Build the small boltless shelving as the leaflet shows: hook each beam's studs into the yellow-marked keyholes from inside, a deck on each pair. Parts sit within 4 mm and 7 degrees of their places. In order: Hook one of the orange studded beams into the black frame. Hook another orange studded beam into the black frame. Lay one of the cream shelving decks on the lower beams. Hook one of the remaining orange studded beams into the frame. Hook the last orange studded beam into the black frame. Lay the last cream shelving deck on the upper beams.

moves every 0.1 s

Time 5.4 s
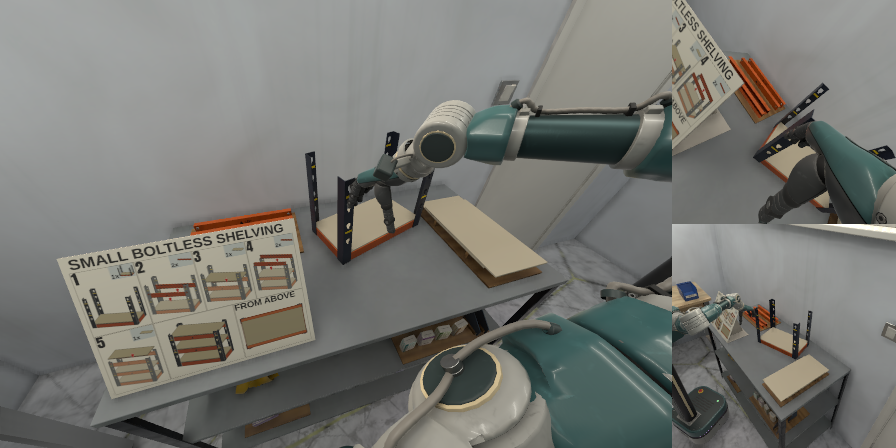C541 R518577347499600499436500577096t515488623i521606624m504606625r487607622l472604602e600518280 E460540

R499500499
R499493499
R499482499
R499473499
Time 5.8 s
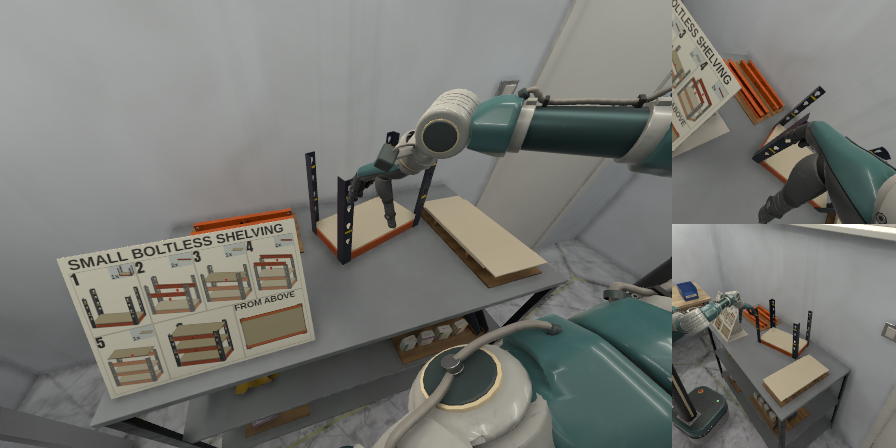C541 R518572347499600500436500577096t515488623i521606624m504606625r487607622l472604602e600518279 E460540

R499468499
R499465499
R499465499e498495498
R499470499
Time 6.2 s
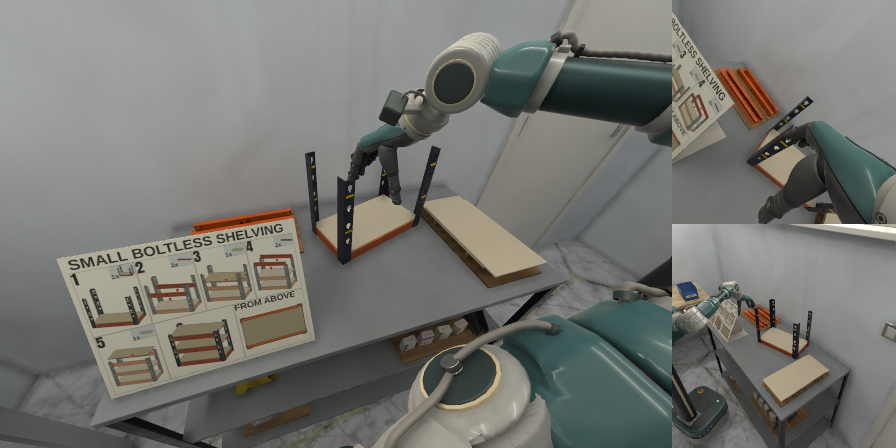C541 R518558347500600500436500577096t515488623i521606624m504606625r487607622l472604602e600517278 E460540

R499478499
R500488499
hold
R499499499
hold
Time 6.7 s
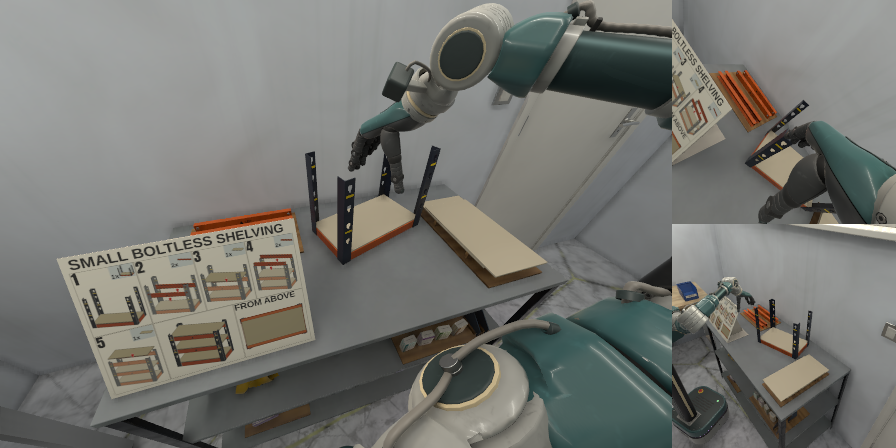C541 R518553347500600499436500577096t515488623i521606624m504606625r487607622l472604602e599516278 E460540

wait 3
R499500498
hold
hold
R499499499
R499497499
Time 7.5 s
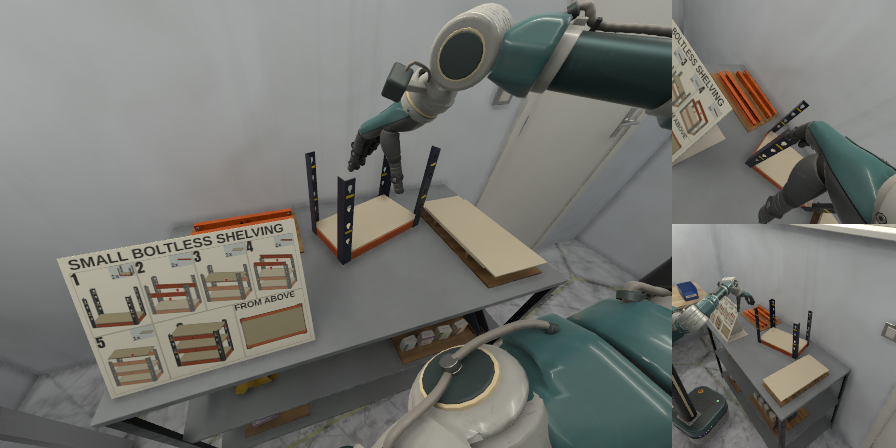C541 R518553347500600499436500577096t515488623i521606624m504606625r487607622l472604602e599516278 E460540

R499493499e501495500
R499488499e501488500
R499483499e501483500
R499478499e501481500
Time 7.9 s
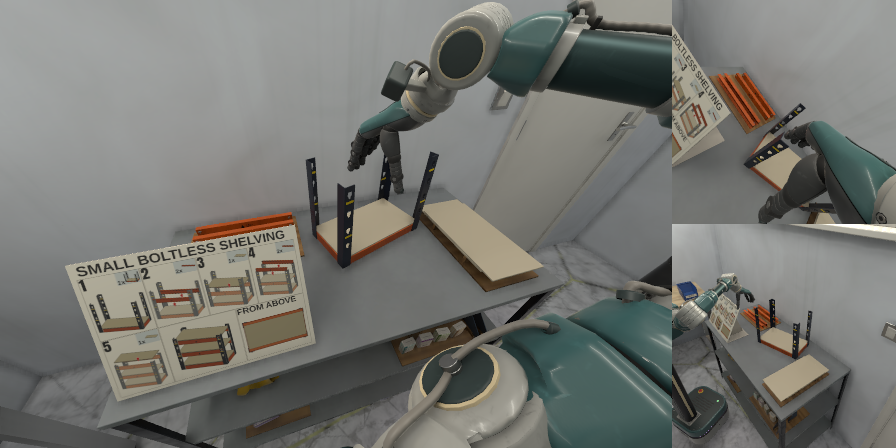C541 R518553347500600499436500577096t515488623i521606624m504606625r487607622l472604602e599516278 E460540

R499473499e500480500
R500475498e501482500
R500478498e501483500
R499481499e501483501
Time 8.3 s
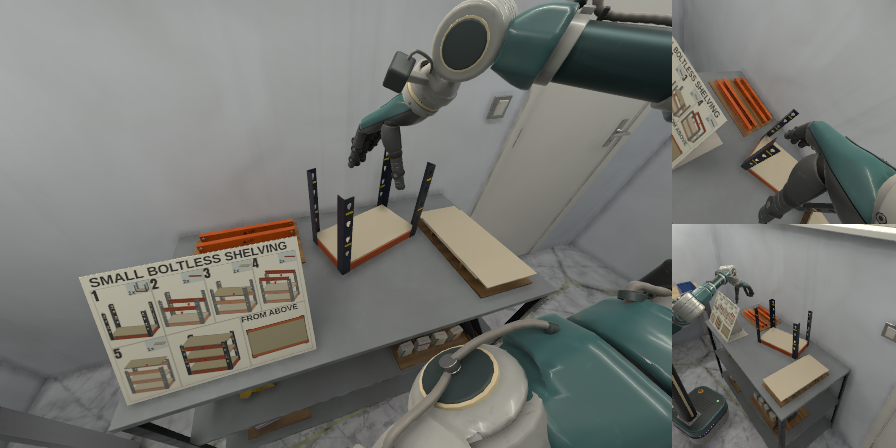C541 R518551347500600499436500577096t515488623i521606624m504606625r487607622l472604602e598516278 E460540

R499482499e501483501
R499481499e501483501
R499481499e501483500
R499481499e501483500
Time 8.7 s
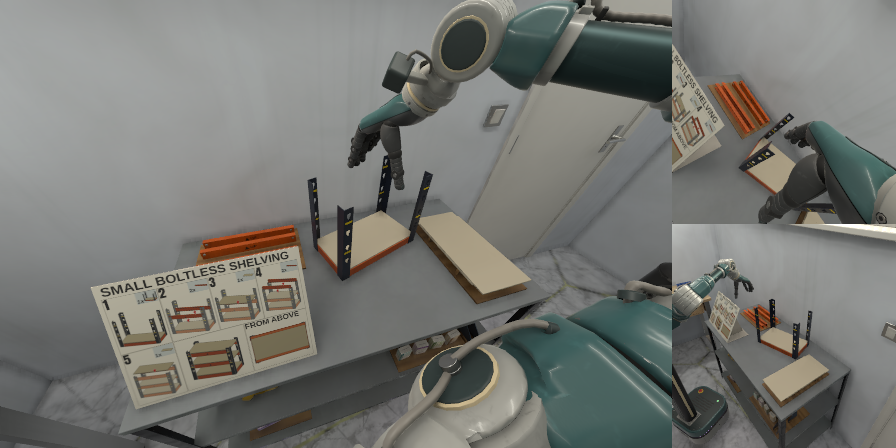C541 R518551347500600499436500577096t515488623i521606624m504606625r487607622l472604602e598516278 E460540

R500482499e502483500
R500481499e502482501
R499479499e501481501
R499479499e501481500
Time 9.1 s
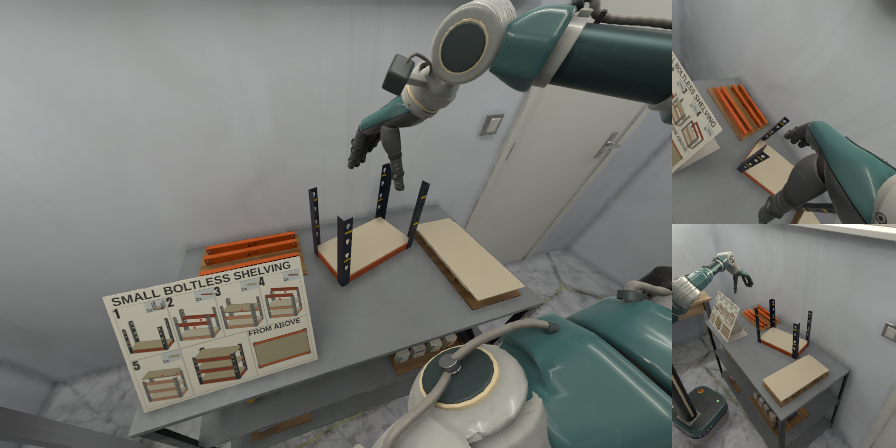C541 R518552347500600499436500577096t515488623i521606624m504606625r487607622l472604602e598516278 E460540

R499480498e501482500
R499480498e501482500
R499479499e501482501
R499481499e501482501
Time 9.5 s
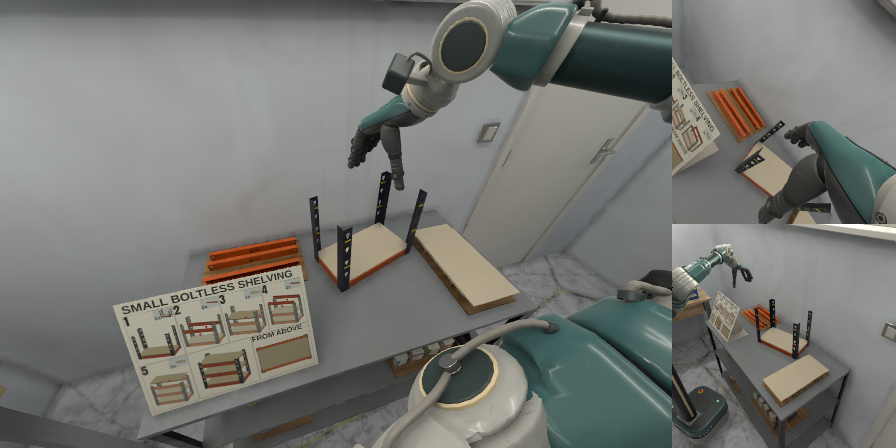C541 R518552347500600499436500577096t515488623i521606624m504606625r487607622l472604602e598516278 E460540

R499486499e502483500
R499492499e502489500
hold
hold
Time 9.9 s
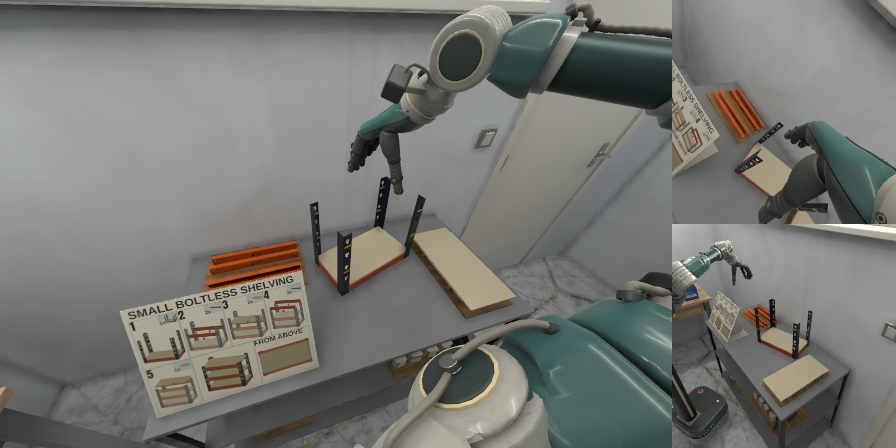C541 R518554347500600499436500577096t515488623i521606624m504606625r487607622l472604602e599515278 E460540

hold
hold
hold
B500499504
B499498511
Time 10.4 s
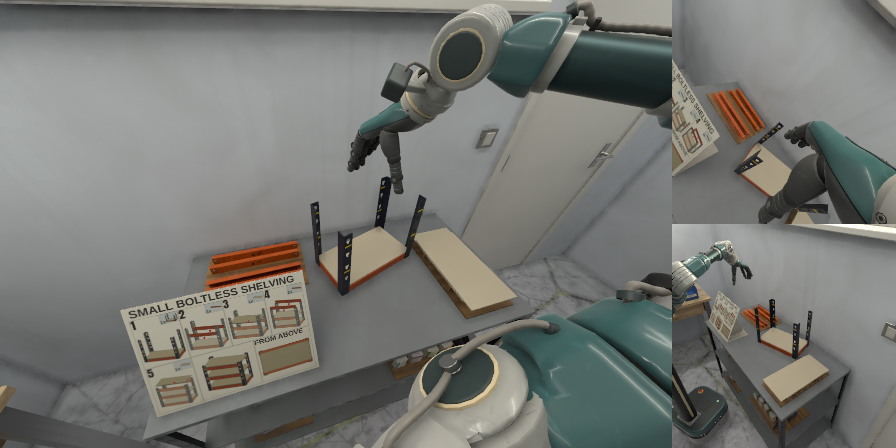C541 R518554347500600499436500577096t515488623i521606624m504606625r487607622l472604602e599515278 E460540

R499499499 B497496521
B496495531
B495493540
B495492547
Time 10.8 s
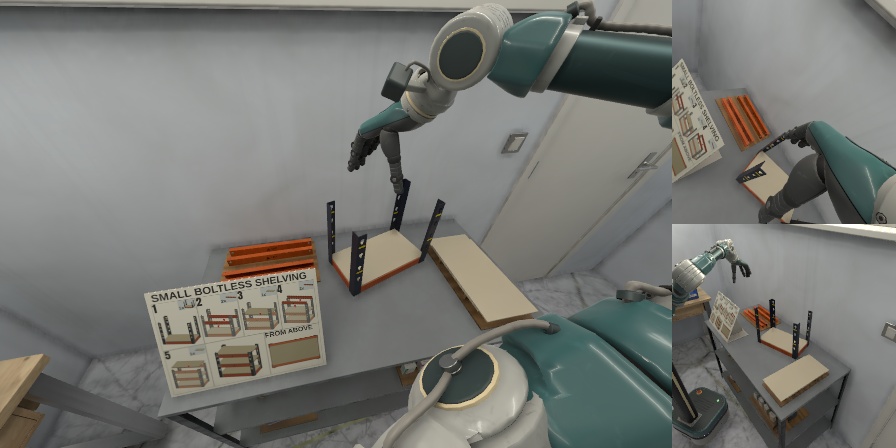C541 R518553347500600499436500577096t515488623i521606624m504606625r487607622l472604602e599515277 E460540

B494490555
B493489562
B493488568
B493487572
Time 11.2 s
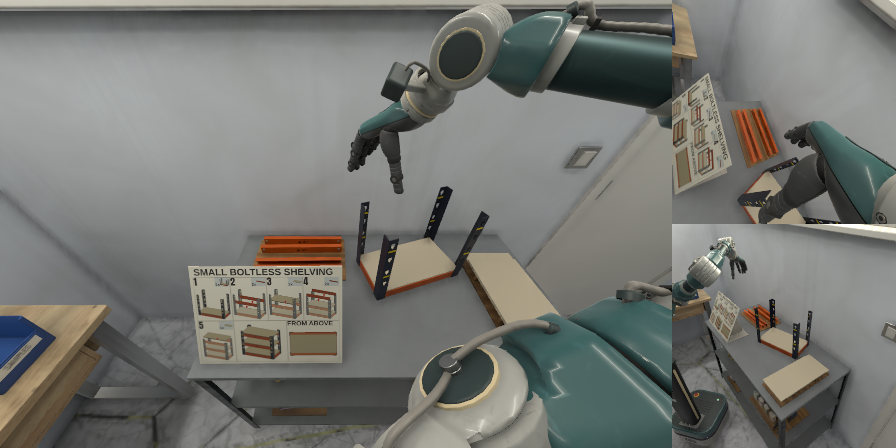C541 R518553347499600499436500577096t515488623i521606624m504606625r487607622l472604602e599515276 E460540

B492486576
B491486579
B491486580
B491485581
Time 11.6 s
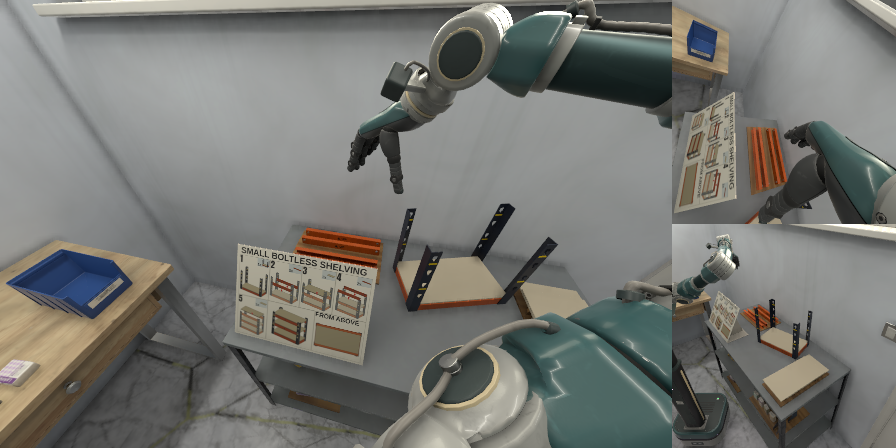C541 R518553347500600499436500577096t515488623i521606624m504606625r487607622l472604602e599515275 E460540

B492485580
B492486579
B492487576
B492487572
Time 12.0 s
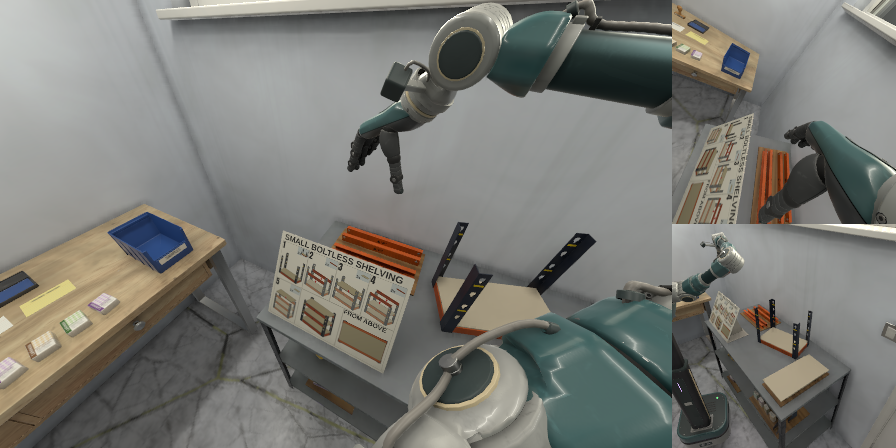C541 R518553347500600499436500577096t515488623i521606624m504606625r487607622l472604602e599515275 E460540

R499499498 B493488566
B493489560
B494491554
B495492547
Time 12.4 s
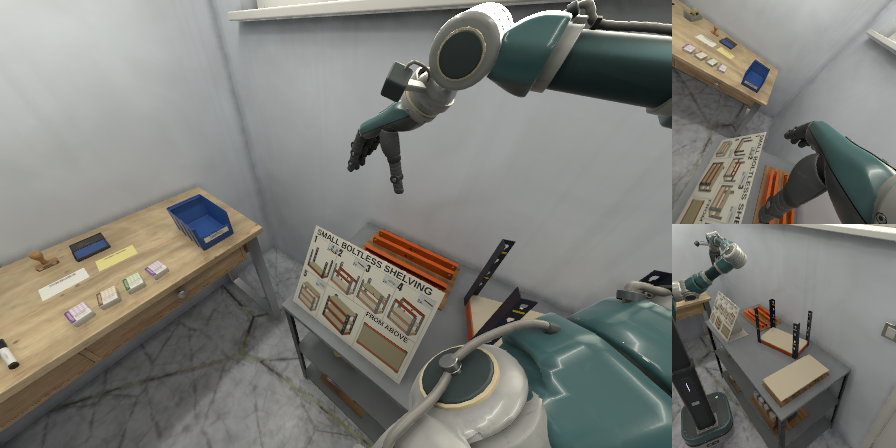C541 R518553347500600499436500577096t515488623i521606624m504606625r487607622l472604602e599515276 E460540

B496493538
B496495529
B497497520
B499498510
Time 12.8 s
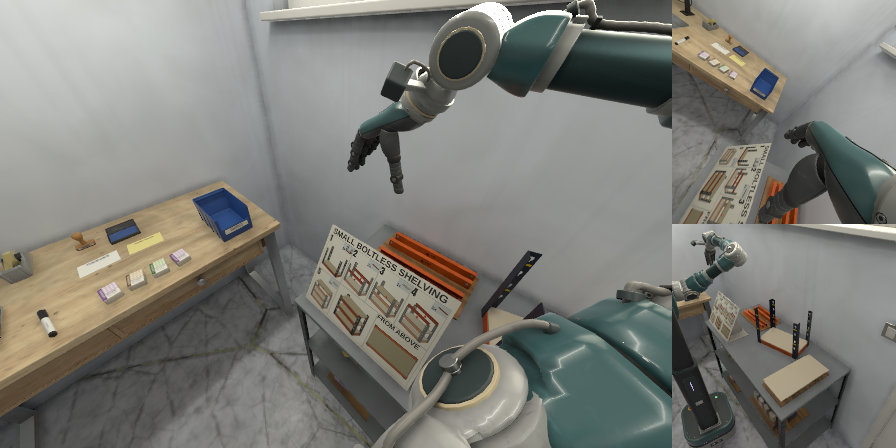C541 R518553347500600499436500577096t515488623i521606624m504606625r487607622l472604602e598515278 E460540

hold
hold
hold
hold
E498500
